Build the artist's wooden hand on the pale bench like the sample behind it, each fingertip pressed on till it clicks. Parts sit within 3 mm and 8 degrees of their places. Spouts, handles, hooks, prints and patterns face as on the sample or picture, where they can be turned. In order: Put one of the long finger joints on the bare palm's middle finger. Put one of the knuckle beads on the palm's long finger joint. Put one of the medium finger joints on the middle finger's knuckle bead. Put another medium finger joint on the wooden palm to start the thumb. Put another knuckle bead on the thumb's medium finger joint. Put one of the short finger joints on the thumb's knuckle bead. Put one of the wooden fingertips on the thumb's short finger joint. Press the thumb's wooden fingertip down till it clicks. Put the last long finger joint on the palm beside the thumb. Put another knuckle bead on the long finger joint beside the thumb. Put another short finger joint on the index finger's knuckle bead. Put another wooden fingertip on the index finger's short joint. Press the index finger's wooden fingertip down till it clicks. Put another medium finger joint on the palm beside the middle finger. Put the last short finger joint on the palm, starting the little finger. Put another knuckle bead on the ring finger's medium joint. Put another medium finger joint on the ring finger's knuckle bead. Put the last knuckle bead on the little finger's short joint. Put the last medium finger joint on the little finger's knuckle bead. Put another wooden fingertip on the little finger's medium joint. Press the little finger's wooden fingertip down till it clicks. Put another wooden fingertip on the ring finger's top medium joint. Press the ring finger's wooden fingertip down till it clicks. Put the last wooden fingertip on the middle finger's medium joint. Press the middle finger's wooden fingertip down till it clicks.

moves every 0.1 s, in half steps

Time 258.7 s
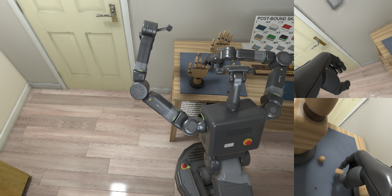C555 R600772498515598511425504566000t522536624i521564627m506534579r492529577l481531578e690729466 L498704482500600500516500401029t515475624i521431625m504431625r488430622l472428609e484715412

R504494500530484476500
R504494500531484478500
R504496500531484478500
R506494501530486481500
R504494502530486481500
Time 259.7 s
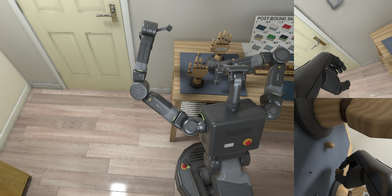C555 R603771501535568564411503546000t522536624i521564627m506534579r492529577l481531578e685722465 L498704482500600500516500401029t515475624i521431625m504431625r488430622l472428609e484715412

R504532500511496495500
R502522499
R502510499
hold
hold
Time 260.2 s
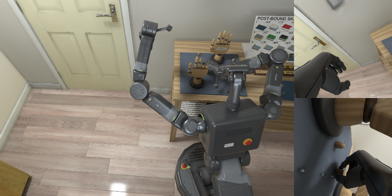C555 R603776501536564568410503544000t522536624i521564627m506534579r492529577l481531578e684725467 L498704482500600500516500401029t515475624i521431625m504431625r488430622l472428609e484715412

hold
Rt503489500i500506500r499501498l502500497
Rt505489500i500505500
Rt506489499i500505500r500501498l502500497
Rt499491500i500504500r500501498l502500497
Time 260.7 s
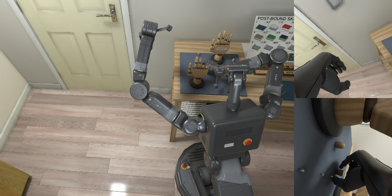C555 R603776501536564568410503544012t528524624i521569627m506534579r491530574l481531575e684725467 L498704482500600500516500401029t515475624i521431625m504431625r488430622l472428609e484715412

Rt495495500i500504499
Rt494498501i500504500l502501497
Ri500502499
Ri500500499l501501497
hold
Ri500499499l501501497
Rl502501497
hold
